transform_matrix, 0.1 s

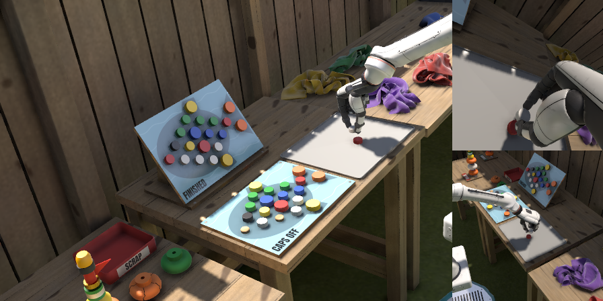R 610 68 885, 1 -2 -100, 98 -18 2, 12, tips 21 43 176, 22 90 178, 9 63 90, -14 59 80, -31 59 73. Base. Camera -575 1289 1764, 75 -46 -47, -58 -80 -16
matrix: 0.177 0.984 0.014 0.610 0.984 -0.177 -0.017 0.068 -0.014 0.017 -1.000 0.885; gripper: 0.012; thumb: 0.021 0.043 0.176; index: 0.022 0.090 0.178; middle: 0.009 0.063 0.090; ring: -0.014 0.059 0.080; little: -0.031 0.059 0.073
base: 0.000 0.000 0.000

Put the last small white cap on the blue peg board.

matrix: 0.083 0.997 0.002 0.593 0.997 -0.083 -0.008 0.120 -0.007 0.002 -1.000 0.888; gripper: 0.000; thumb: 0.022 0.050 0.175; index: 0.022 0.083 0.177; ring: -0.015 0.061 0.080; little: -0.030 0.059 0.073
